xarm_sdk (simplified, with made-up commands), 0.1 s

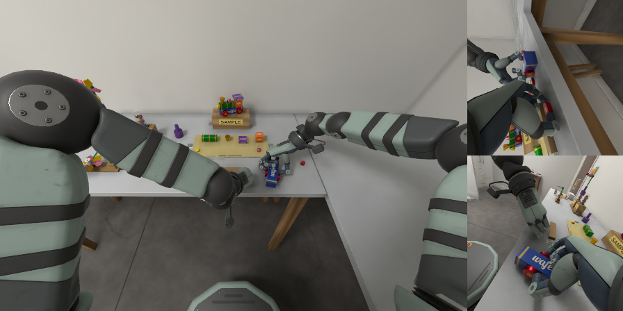R 478 -132 20, -45 12 -89, 26 97 0, 27, tips 13 12 91, 13 67 91, 5 36 61, -8 34 54. L 459 -12 1, 54 29 -79, -47 88 1, 12, tips 14 -21 90, 15 -56 91, 6 -37 59, -8 -34 53. Base. Head 0 47. Camera 134 -2 474, 68 0 -73, 0 -100 0
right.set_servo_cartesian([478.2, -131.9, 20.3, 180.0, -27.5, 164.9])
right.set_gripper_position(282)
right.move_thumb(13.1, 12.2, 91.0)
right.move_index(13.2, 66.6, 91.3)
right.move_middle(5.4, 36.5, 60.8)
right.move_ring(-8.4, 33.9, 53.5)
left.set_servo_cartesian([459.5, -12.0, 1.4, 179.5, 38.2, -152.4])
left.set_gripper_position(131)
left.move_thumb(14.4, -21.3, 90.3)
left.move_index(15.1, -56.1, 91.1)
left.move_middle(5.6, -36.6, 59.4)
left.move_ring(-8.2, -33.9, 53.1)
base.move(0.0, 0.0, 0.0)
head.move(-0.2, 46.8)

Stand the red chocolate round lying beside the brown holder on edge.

right.set_servo_cartesian([478.3, -131.8, 29.4, 180.0, -27.5, 164.9])
right.set_gripper_position(121)
right.move_thumb(13.8, 22.5, 88.9)
right.move_index(14.0, 58.0, 89.5)
right.move_middle(5.4, 36.4, 58.0)
right.move_ring(-8.4, 33.9, 52.4)
left.set_servo_cartesian([459.5, -11.8, 4.1, 179.2, 38.2, -152.7])
left.set_gripper_position(0)
left.move_thumb(14.4, -29.1, 88.0)
left.move_index(16.0, -47.2, 88.2)
left.move_middle(5.6, -36.6, 56.7)
left.move_ring(-8.2, -33.9, 51.2)
